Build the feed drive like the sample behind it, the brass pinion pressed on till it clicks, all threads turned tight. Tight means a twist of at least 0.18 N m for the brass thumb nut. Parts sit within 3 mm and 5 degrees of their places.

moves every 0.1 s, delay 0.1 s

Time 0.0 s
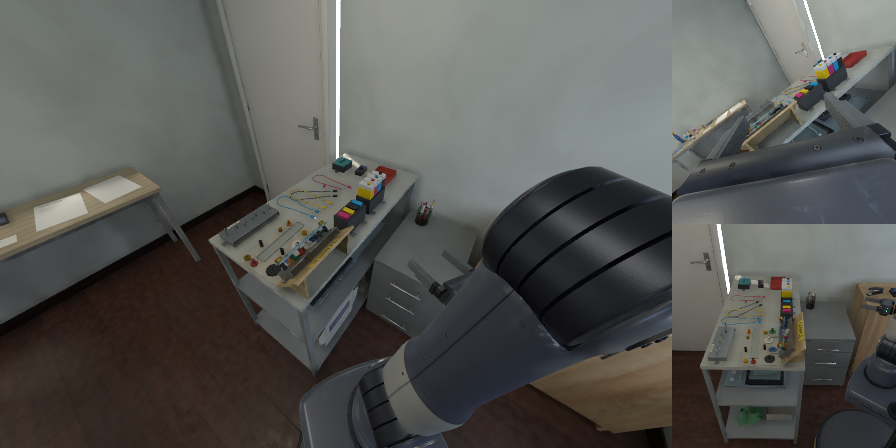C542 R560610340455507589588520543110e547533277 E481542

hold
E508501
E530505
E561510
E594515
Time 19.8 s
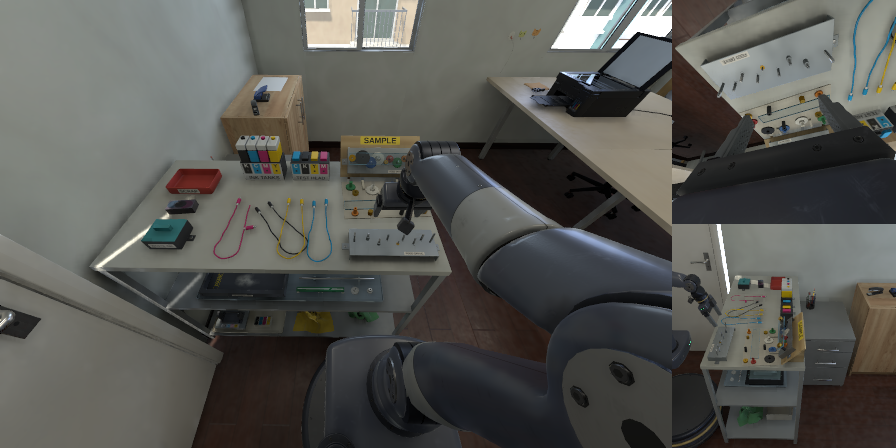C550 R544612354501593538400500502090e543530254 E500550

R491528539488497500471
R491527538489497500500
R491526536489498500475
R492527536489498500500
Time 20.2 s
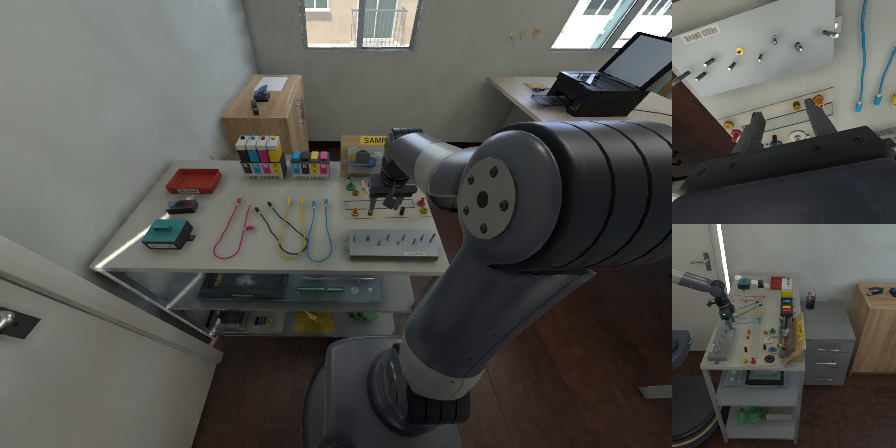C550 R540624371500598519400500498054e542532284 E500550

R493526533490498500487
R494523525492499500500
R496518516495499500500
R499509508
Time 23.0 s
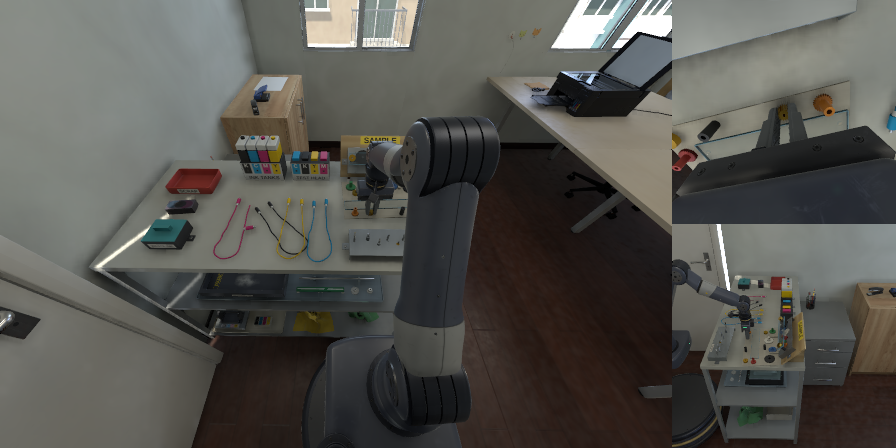C550 R536647388500600502400500495014e539546315 E500550

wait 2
R504491491500502500500
R508482482500504500500
R514478469500506500500
R519479460500507500500
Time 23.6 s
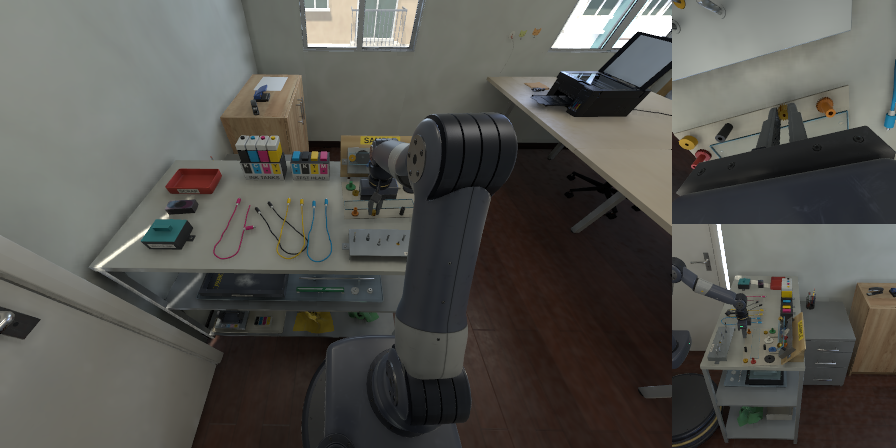C550 R539641380500600502400500500014e541541307 E500550

R521480455500508500500
R520482455500509500500
R521485455500509500500
R520489457499508500500
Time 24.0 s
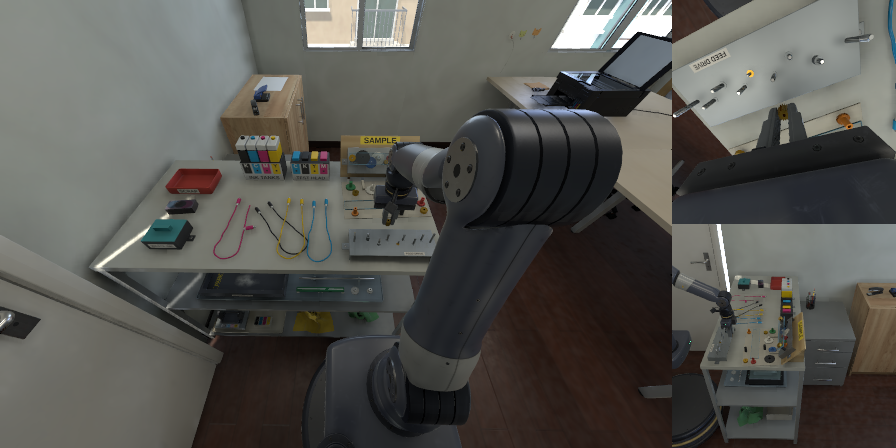C550 R547635363500600503401500512014e543534293 E500550

R515498467499506500500
R510507479499504500500
R505507490
hold
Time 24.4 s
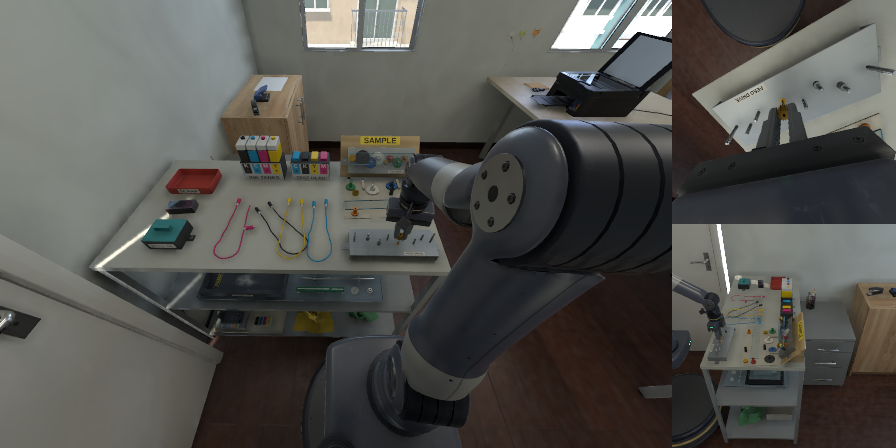C550 R552635351500600502402500520014e545531281 E500550

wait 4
R500500500
hold
hold
R501500500
R501502500
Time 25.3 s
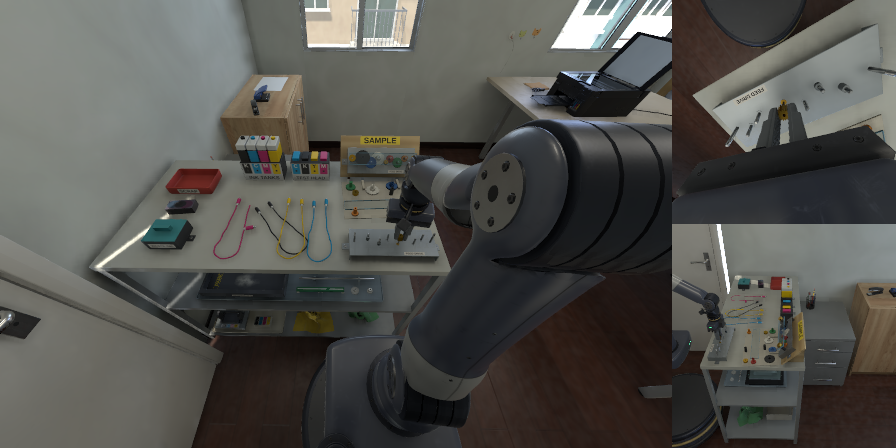C550 R552635351500600502402500519014e545531281 E500550

R501504500
R500504500
R500504500
R500504499
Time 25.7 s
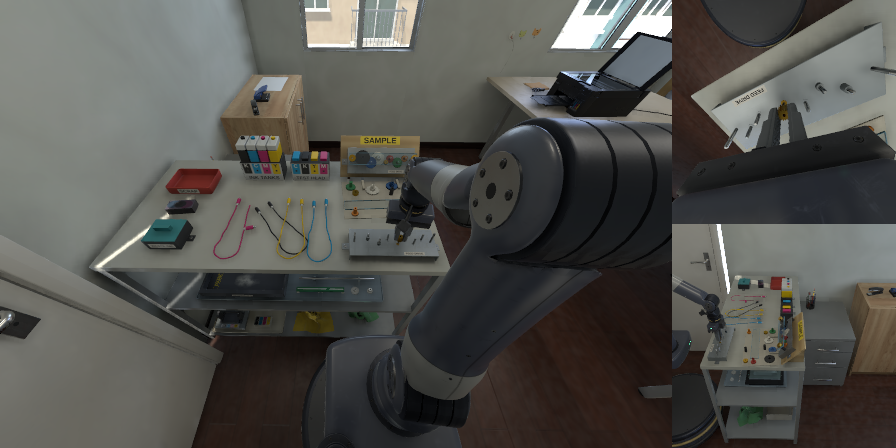C550 R552637351500600502402500519014e545531282 E500550

R501503499
R501503500
R501504500
R501505500
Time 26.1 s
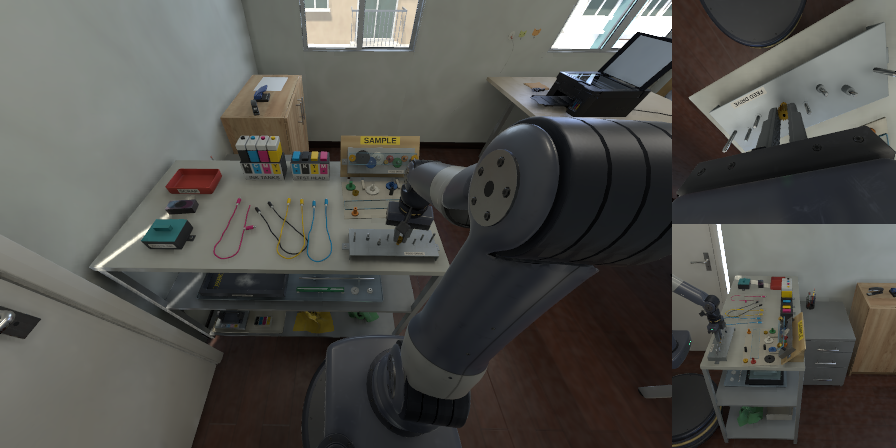C550 R552638351500600502402500519014e545532283 E500550

R500505500
R500505500
R501504500
hold
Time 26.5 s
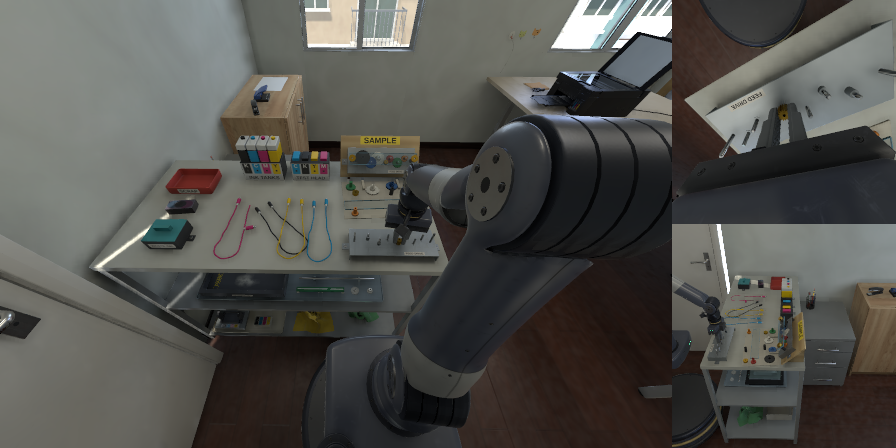C550 R552641351500600502402500519014e545532284 E500550

hold
R501503500
R501504500
R501506500
R501507500
R501508500
R501509500
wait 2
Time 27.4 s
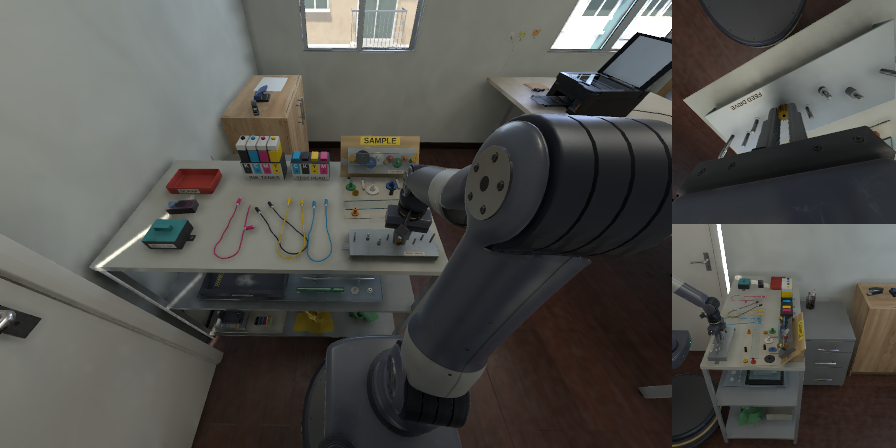C550 R552641351500600502402500519014e545532285 E500550

R501506500
R501504500
R501501500
R501500500
R501499500
hold
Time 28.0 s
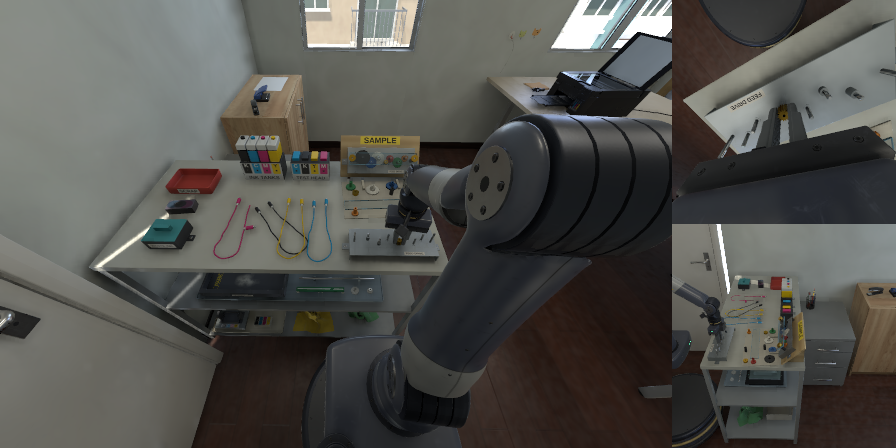C550 R552641351500600502402500519014e545532284 E500550

hold
R500500500501501500510
R500500500501501500509
R501500500500500500500
hold
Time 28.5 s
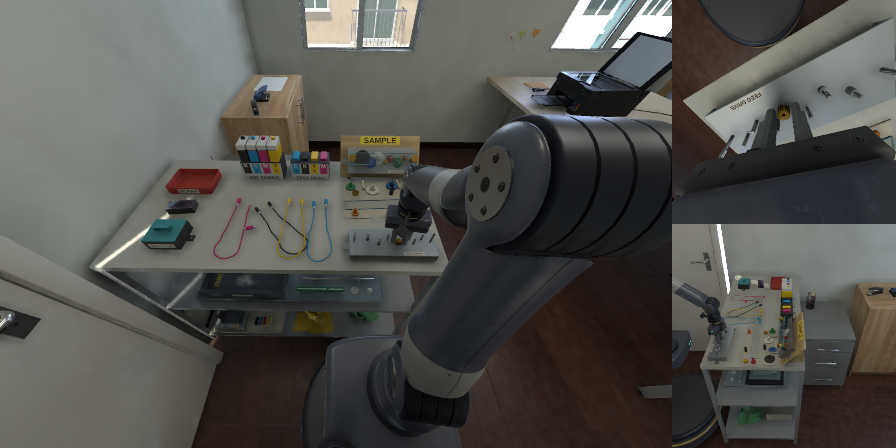C550 R552641351500600502402499520023e545532284 E500550

hold
R500499499
hold
hold
hold
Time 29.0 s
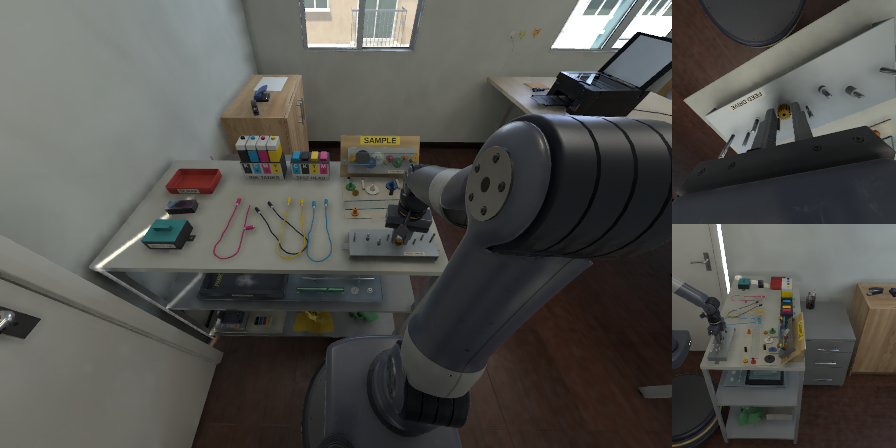C550 R552641351500600502402500520023e545532284 E500550

R500491500
R500484499499500500477
R500488499
hold
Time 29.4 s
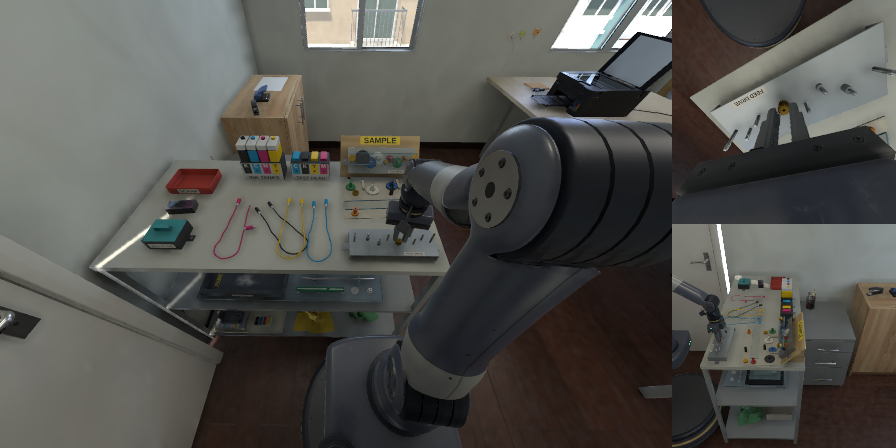C550 R552637351500600502402500520013e545531282 E500550

hold
hold
hold
R500504499
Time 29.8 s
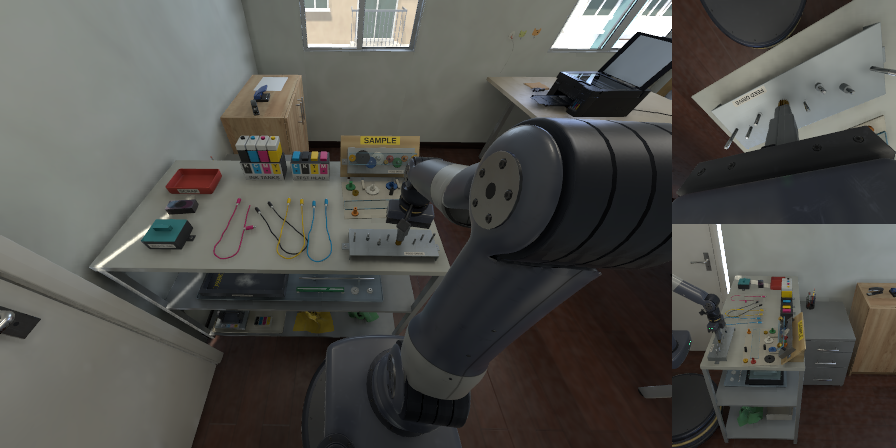C550 R552636351500600501402500520000e545531282 E500550

R500507499
R501507500
R501506500
R501507500
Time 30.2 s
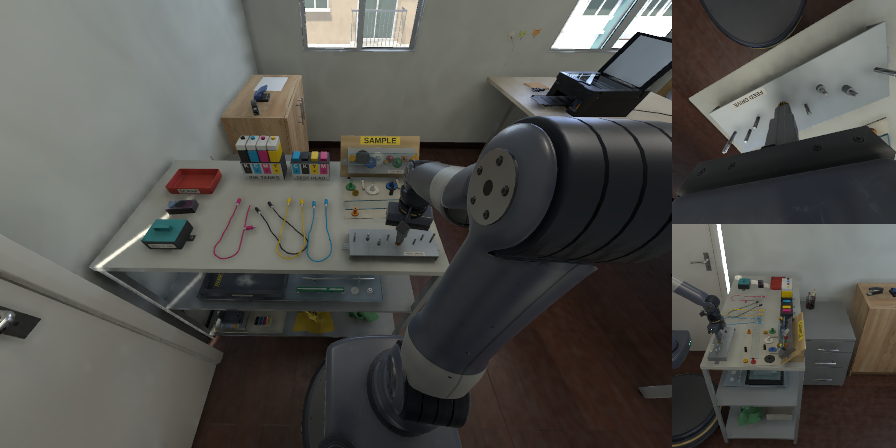C550 R552638351500600501402500520000e545532283 E500550

R501509500
R501511500
R501513500
hold
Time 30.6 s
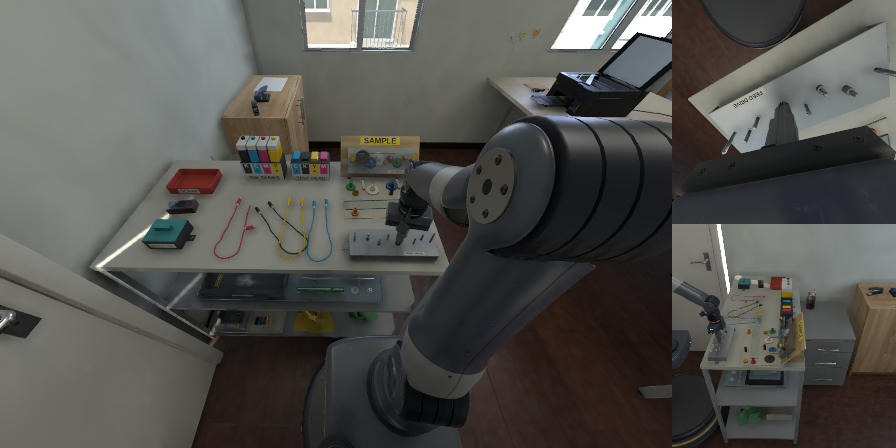C550 R552639351500600502402500520000e545532284 E500550

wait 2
R501508500
R501503500
R501499500
R501496500
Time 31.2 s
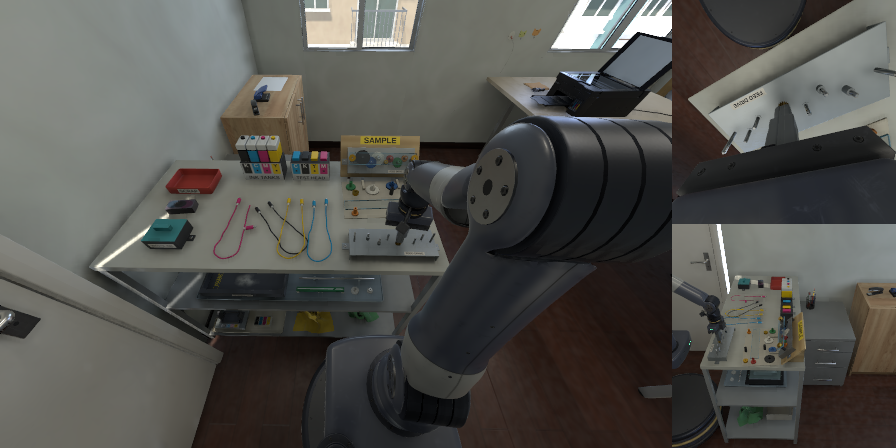C550 R552638351500600501402500520000e545532283 E500550

R501495500
hold
hold
hold
R499492508503499499500
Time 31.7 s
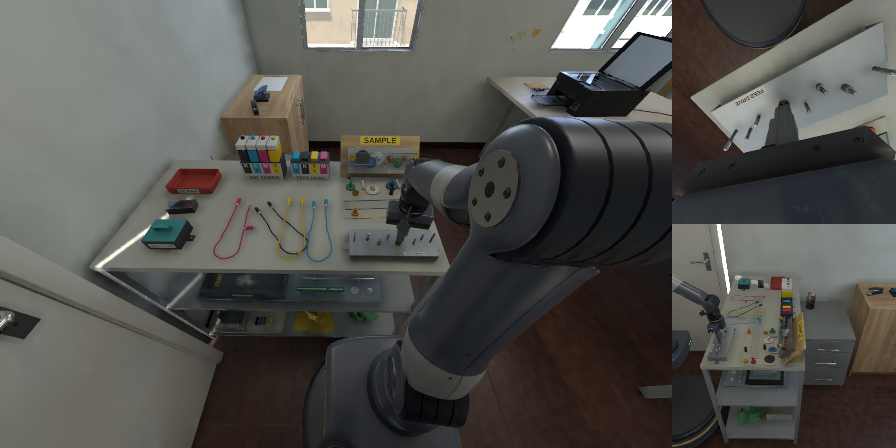C550 R552637351500600501402500520000e545531282 E500550

R497485520505498499510
R494486535508497499509
R492491548511496499510
R491495555513496499500
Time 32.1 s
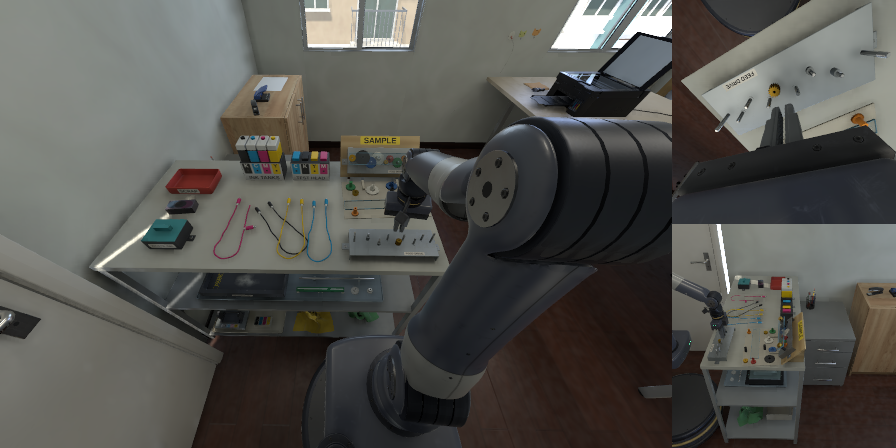C550 R551633359501600509401500517008e544532284 E500550

R491497555514496499510
R492498554514495499500
R491499554514495499515
R491500554514495499500
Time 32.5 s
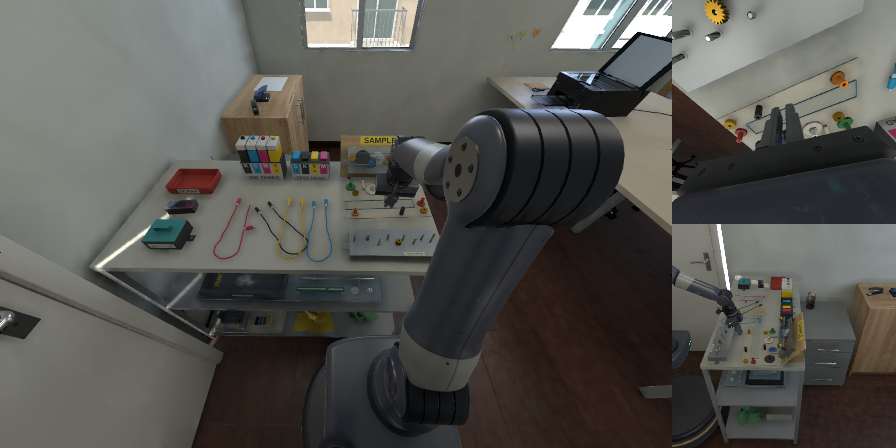C550 R547631384502596528401499510008e543535294 E500550

R492500553514496499514
R492500551513496499500
R492502548512496499500
R494505538510496499500
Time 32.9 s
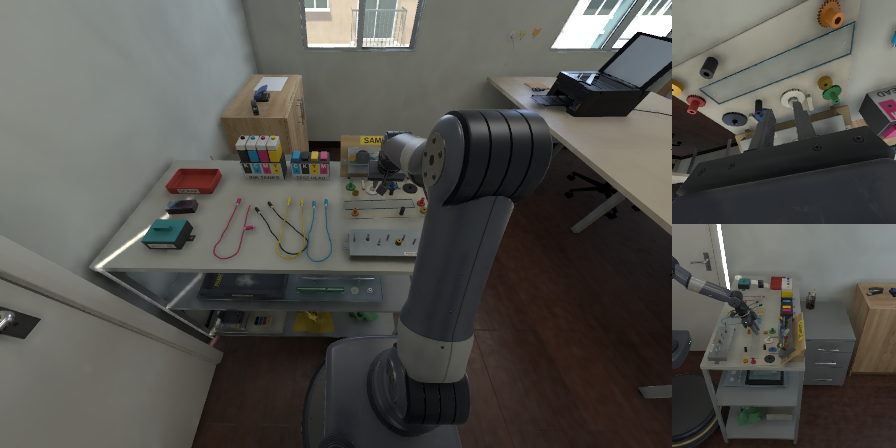C550 R543630409501588548400499503028e542542309 E500550

R496506526508497500500
R498503513
R500501503501500500503
hold
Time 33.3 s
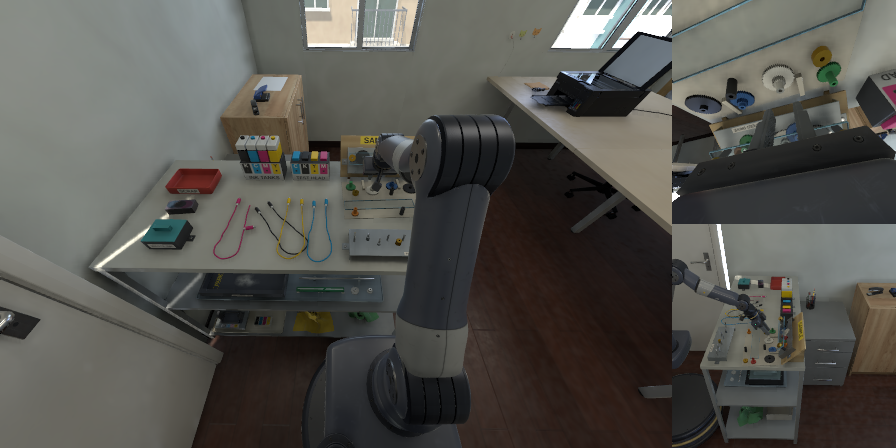C550 R541632419499583555400500499028e542545314 E500550

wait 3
R501499499
hold
R501499498
hold
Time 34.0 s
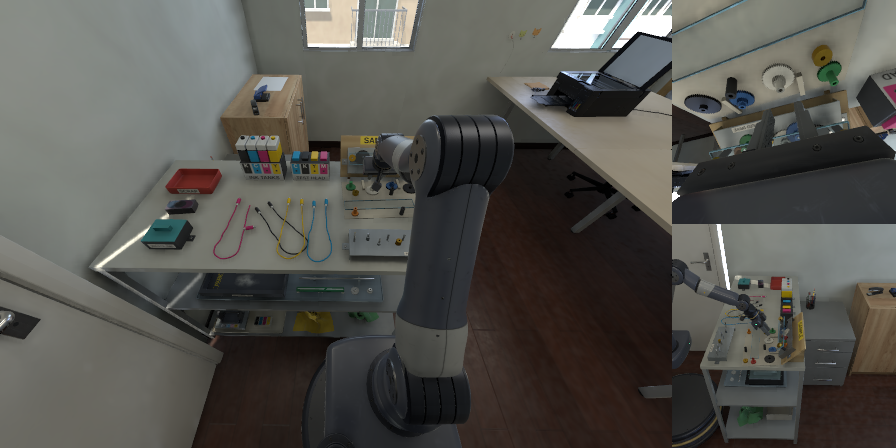C550 R541633419500583555400500499031e542545314 E500550

R501499499
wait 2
R500507500
R499515500
R499520500
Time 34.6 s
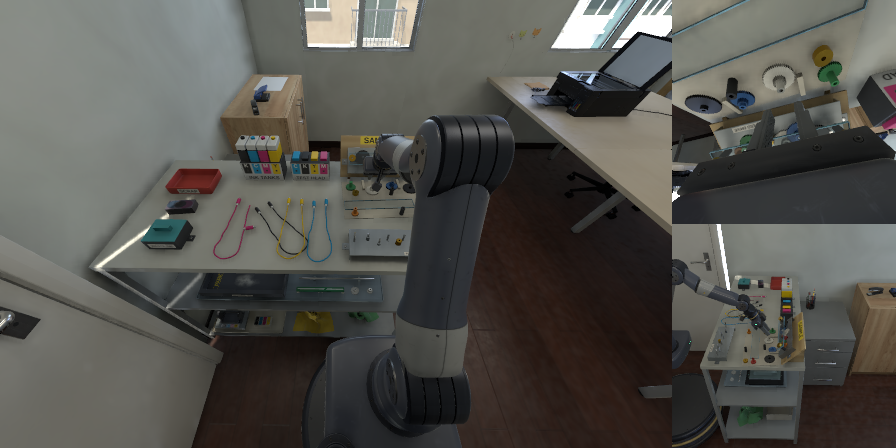C550 R541634419500583555400500499031e542545314 E500550

R500519500
R501515499
R501509499
R500504499
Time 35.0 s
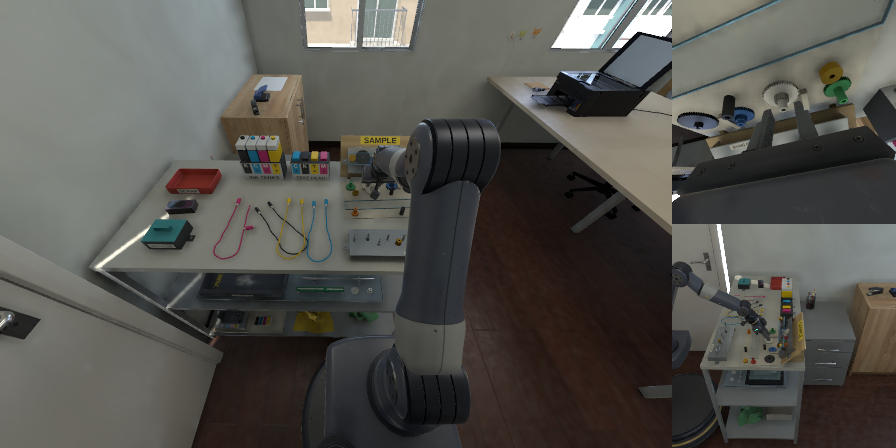C550 R541642420500584555400500499031e542548318 E500550

hold
hold
R501500499500500500469
hold
